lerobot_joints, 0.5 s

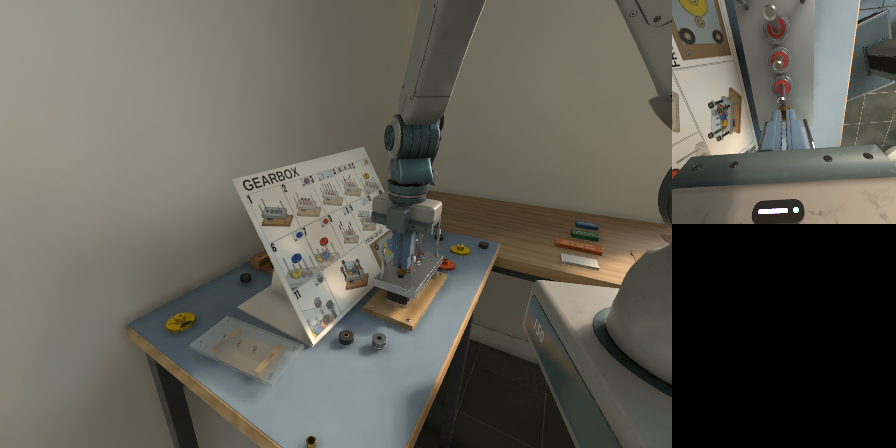R joints 8 28 -31 133 33 27 45, 358 -207 950, 1 0 -100, -94 34 0, 5. Torso joints 599. Base. Camera 345 320 1231, 24 -90 -37, -97 -25 -1
{"j1.pos": 7.9, "j2.pos": 27.6, "j3.pos": -31.0, "j4.pos": 132.6, "j5.pos": 32.6, "j6.pos": 26.9, "j7.pos": 44.5, "grip.pos": 5, "t1.pos": 598.7, "forward.pos": 0.0, "left.pos": 0.0, "turn_left.pos": 0.0}

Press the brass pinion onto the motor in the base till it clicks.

{"j1.pos": 9.5, "j2.pos": 29.3, "j3.pos": -29.2, "j4.pos": 132.4, "j5.pos": 34.4, "j6.pos": 25.6, "j7.pos": 43.1, "grip.pos": 7, "t1.pos": 597.7, "forward.pos": 0.0, "left.pos": 0.0, "turn_left.pos": 0.0}
